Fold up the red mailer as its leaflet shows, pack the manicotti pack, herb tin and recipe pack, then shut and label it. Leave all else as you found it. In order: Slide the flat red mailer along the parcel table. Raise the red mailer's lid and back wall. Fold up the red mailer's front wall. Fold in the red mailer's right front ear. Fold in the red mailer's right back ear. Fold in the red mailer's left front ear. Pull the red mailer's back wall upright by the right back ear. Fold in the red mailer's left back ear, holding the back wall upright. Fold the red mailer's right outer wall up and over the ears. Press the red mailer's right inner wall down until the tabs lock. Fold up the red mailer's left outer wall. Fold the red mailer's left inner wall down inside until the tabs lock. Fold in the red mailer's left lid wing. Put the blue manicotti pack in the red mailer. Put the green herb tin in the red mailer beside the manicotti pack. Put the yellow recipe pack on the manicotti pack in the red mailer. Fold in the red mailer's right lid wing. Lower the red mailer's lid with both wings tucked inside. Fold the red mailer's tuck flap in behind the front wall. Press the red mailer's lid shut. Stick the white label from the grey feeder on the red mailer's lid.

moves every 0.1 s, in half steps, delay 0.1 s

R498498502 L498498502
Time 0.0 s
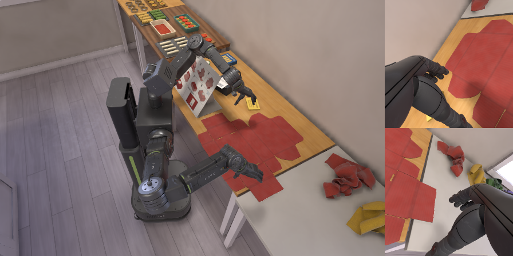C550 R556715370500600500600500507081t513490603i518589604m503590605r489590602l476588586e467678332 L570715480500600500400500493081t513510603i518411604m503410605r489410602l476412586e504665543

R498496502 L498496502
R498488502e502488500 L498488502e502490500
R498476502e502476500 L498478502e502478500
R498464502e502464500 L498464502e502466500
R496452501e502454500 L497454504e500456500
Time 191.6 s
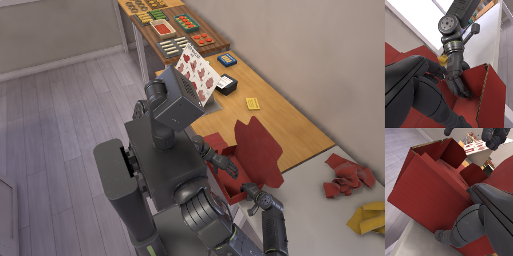C550 R561756367493598516463483591027t513519605i518558606m504558605r490558602l477560592e557696272 L537732386534592482420538547081t512510603i517411604m504411605r490412602l477414587e438729411

Rt500503499m499500500 L498500628516524525500e550460696
Rt500504499 L498500628518524526500e541430704
L497498621516522525500e534412683
Rm500499500 L497496585511514516500e521430622
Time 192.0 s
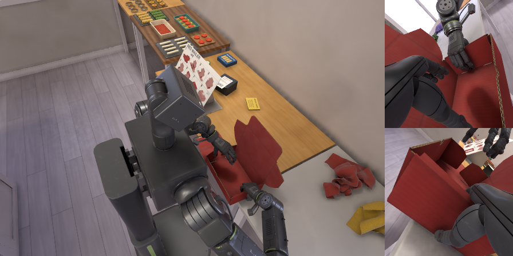C550 R561756367493598516463483591026t513519605i518558606m503558605r490558602l477560592e556696272 L536732408517598488424521562081t513510603i517411604m504411605r490410602l477412586e446720444

Rt500504499 L496498544
Ri500499499 L496498509502502502500
hold
Rt499504500 L498500498
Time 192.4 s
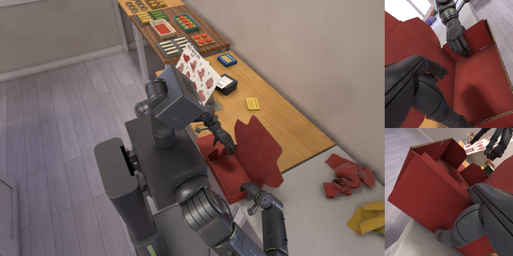C550 R561756368493598516463483591025t513520604i518558605m503558605r490558602l477560592e557696272 L535731416511599491426514566081t513510603i517411604m504411605r490410602l477412586e447715452

Rm501498500
Rt500504500r500495500l500496500
Rt501509498i500496499m500497499l500495500
R496498499r500495500
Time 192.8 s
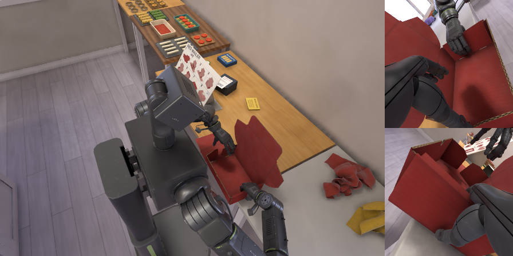C550 R561756368493598516463483591024t512521605i518558605m504557606r490557602l477558592e557696272 L535732416510599491426514566081t513510603i517411604m504411605r490410602l477412586e447715452

Rt501507498i500497500m500497499r500498499l500497500
Rt500504499i500499500m500499500r500498499l500498500
Rt499502499l500498500
Rt499501500i500501500r500499500
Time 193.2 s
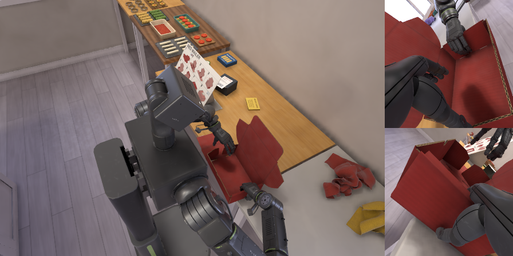C550 R561756368493599516463483591020t513523604i518555605m503555605r490554602l477554592e557696272 L535732416510599491426514566081t513510603i517411604m504411605r490410602l477412586e447715452

R498498500r500501500
R498500498t500501500r500501500 L498502479495498493500t500490501i500505501m500506500r500505500l500504502
R499502496500502500500t500501500i500499500r500499500l500501500 L499504447483492479500t500485501i500511501m500512500r500511500l500508504
R499504494500504500500i500498500r500499500l500501500 L499504416475486469500t500485501i500512501m500512500r500511500l500508504
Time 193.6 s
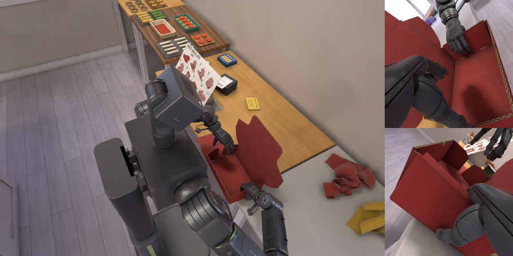C550 R561756367493598516463483591022t513522604i518556605m503555605r490555602l477554592e556696272 L536732414512599489426516565079t513505604i517414605m504414605r490413603l477415587e445717450

R499506494500506500500l500499500 L498502400472482464500t500490500i500511500m500512500r500511500l500506503
R497506491500506500500l500499500 L495502393477482469500i500504500m500505500r500509500l500508502
R499508492500506500500 L493502389484484477500i500503500m500505500r500504500l500504501e456546358
R499508494 L492500387491484484500t500498500i500499500m499500500r500503500l500504501e463544319
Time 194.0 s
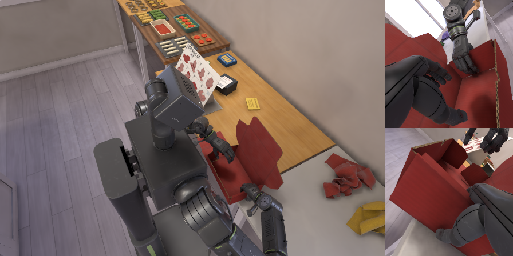C550 R561757367494598516465483592021t512522605i518555605m503555605r489555602l477554592e556696270 L536732397532592477425540553054t513493605i517426606m504426605r490427603l477425591e435724431

L490500386494482491500t500491500i500504500m500502500e464528305
R499506496500502500500t501502499 L490500386495482491500t499500500i500501500m500502500e462506325
L491504389495482491500t500496500i500502500l500501500e459484342
Rt501501500 L496524410495486493500t500504500i500501500e464478384
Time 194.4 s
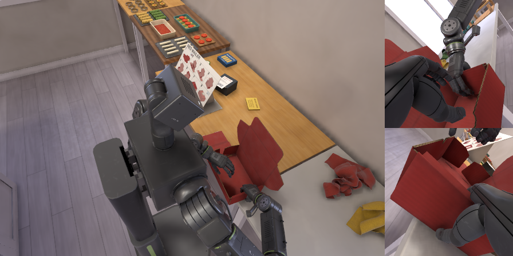C550 R561757366495599516467483593020t513523604i518555605m503555605r489555602l477554592e556696270 L535733377541588477423547544048t512489605i517428606m504428605r490428603l477427592e429727400

L500556443e474482442
L510568477498496498500e493496493
L522548502
L527520511
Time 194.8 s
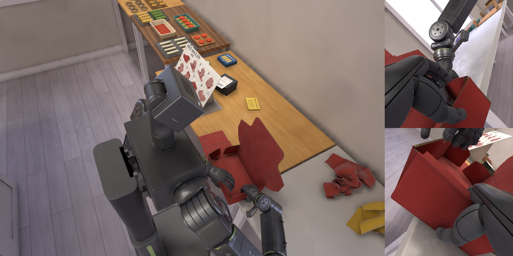C550 R561757366495599516467483593020t513523604i518555605m503555605r489555602l477554592e555696270 L536741368545587478422550539050t513491605i517429606m504429605r490428603l477427592e427725393

L521504510
L513500504
Rt499500500 L509500504
Ri500502500m500495500r500495500l501499499 L508500503
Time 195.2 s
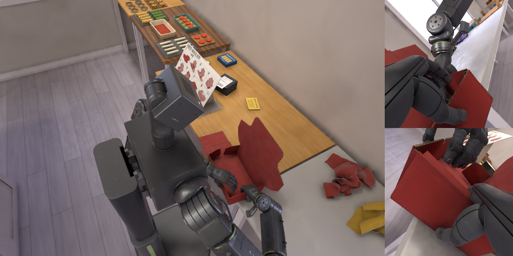C550 R561757366495599516467483593020t513523604i518555605m503555605r489555602l476554592e555696270 L540742369545587478422550539051t513493605i517429606m504429605r490428603l477427592e430726394

R498506500498500500500
R498506500496500499500m500495500r500499500l500499500 Lt499498500
R498506500494500499500t501510498i500497500m500500499r500499499l500501500
Rt502526491i500488497m500497498r500497499l500500501 Lt498497500
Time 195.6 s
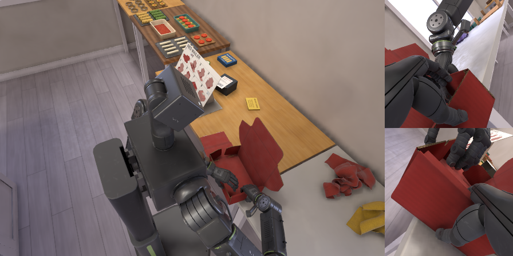C550 R561757366496599515467484593019t513522605i518556605m503551605r489552602l477553592e556696270 L540743369545587478422550538052t513494605i517429606m504429605r490428603l477427592e431727394

R498506500494500499500t505537481i499481493m501493496r501495498l500498500
R496506501494500499500t505537479i499483493m501490496r501495498
R496504501494500499500t504531481i499483492m500491496r500496499l501497499 Lt500499500
R496504501t504529483i500482492m500490496r500497499l501498499 Lt501500500
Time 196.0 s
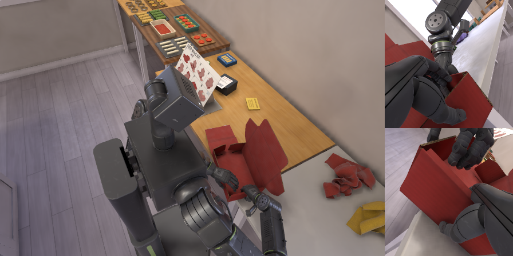C550 R561757366497599512467488594003t514534602i517550603m504549604r490549601l476551592e556696271 L541743369545587478422550539050t512491605i517429606m504429605r490428603l477427592e431727394

Ri500481492
Rt504530482r500497499
Rt504532481i501481492m501489496
hold
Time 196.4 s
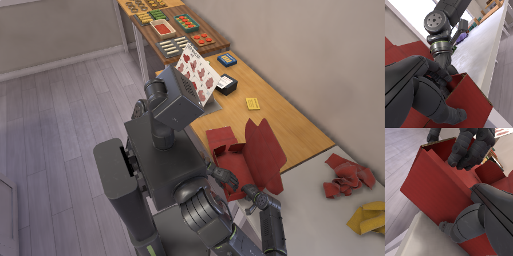C550 R561757366497599510467489594003t513533603i515549604m504548604r489548601l477549591e556696271 L540743369545587478422550539050t513491605i517429606m504429605r490428603l477427592e431727394

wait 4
L498498502
L497498504
hold
Rt504531481i501481490m500489494r501497499 L498500502
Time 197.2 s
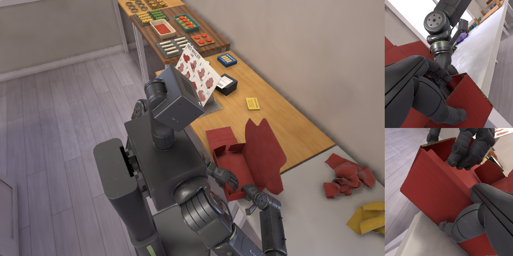C550 R561757366497599510467489594003t513533603i516549604m504548605r489548601l477549591e556696271 L540742370545587478422550539050t513491605i517429606m504429605r490428603l477427592e431727394

hold
hold
R498506500496500499500t501517492i501490496m500494497r500499499 L497500506500508500500
R498506500494500499500t500501500i500500501m500500501r499500500 L496500511500516500500
R498506502492502499500t500499500i500501500m500501500r500501500l500501500 L495500517500520500500
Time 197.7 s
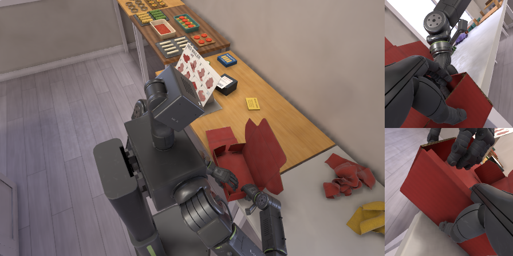C550 R561757366497600509467491594004t513532603i516549604m504549604r490548601l477549591e557696272 L540743370544587476424550541050t513491605i517429606m504429605r490428603l477427592e431727397

R498506502492502497500t500499500i499501500m500502500r500502500l500502500 L495500519500520500500
R498506502492502497500t500499499i500502499m500502499r500503500l500503500 L498498514500514500500
Rt500498500i500502500m500503500r500503500l500503500 L501498506
R496506499496500499500i500502500 L504498503
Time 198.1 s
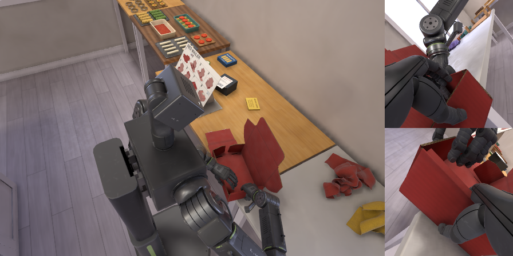C550 R561757366499600505468495595010t513529603i516552604m504552604r489551601l477552591e557696273 L540742373542587472428550548050t513492605i517429606m504429605r490428603l477427592e434728406

Rt500499500 L506500501t499500500
Rl500501500 L506500501
Rt499499502i502503501m499499501r500499501l500499501 L506500501e508502510
Rt499501502m499496501r500497501l500497501 Le506502509
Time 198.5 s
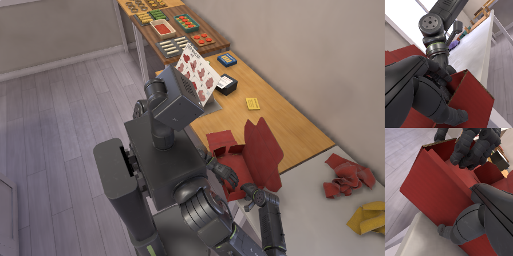C550 R561758366499600504468496595013t513528603i516554605m504553605r490552601l477553591e557697273 L541743373541587472428550548052t514494605i517429606m504429605r490428603l477427592e435729406

Rm499500500 Lt498497500
Rt500505500r500495500l500495500
Rt500507499r500499500l500495500
Rt501509497i500496499m501497499r500498499l501500500 Lt498496500
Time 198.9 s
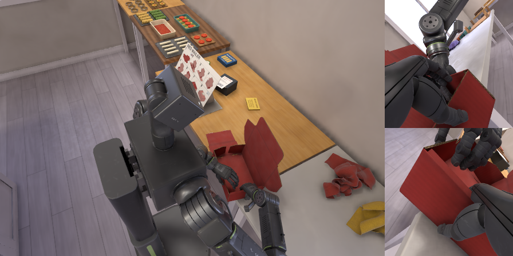C550 R561758366499600504468496595012t512530605i518556605m503553605r489549603l476548592e557697273 L541743373541587472428550548052t514494605i517429606m504429605r490428603l477427592e435729407

Rt503523489i499488496m501492497r500497499l501502500 Lt497496499
Rt505535479i499481493m501489496r501494498 Lt497495499
Rt506537476i499482493m500490496r501494498l500500499
Rm500490496l500498499
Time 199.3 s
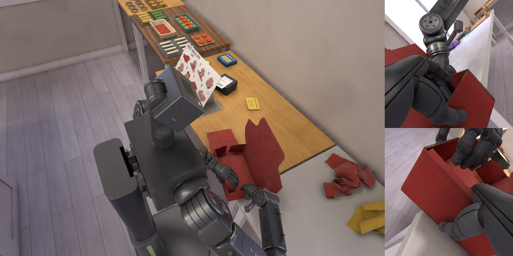C550 R561758366499600503468496595003t513534604i516550604m503549604r490548602l477549591e557697273 L541742373541587472428550548051t513493604i517429606m504429605r490428603l477427592e435729407

Rr501494498
hold
Lt498496500
Rr500496498
L498498500
L490498498t498495501
L480490496t499496501i500502500m500503500r500502500l500503500
Rt505535477r501494498 L484458501500502500500t500498500i500504500m500504500r500504500l500504500
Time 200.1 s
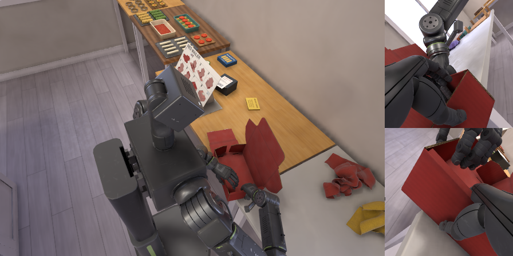C550 R561758366499600503468496595003t513534604i515550604m503549604r489548602l477548591e557697273 L540742373541587473428550548049t512491604i517429606m504429605r490428603l477427592e434729407

L491426515502504502500t501501500r500504500
L505430550507512507500t502491499i500504500e551510546
Rr500496498 L514458584512518514500t501498500i500501500e569506592
L519486611515524519500t501491499i500505499m500503499
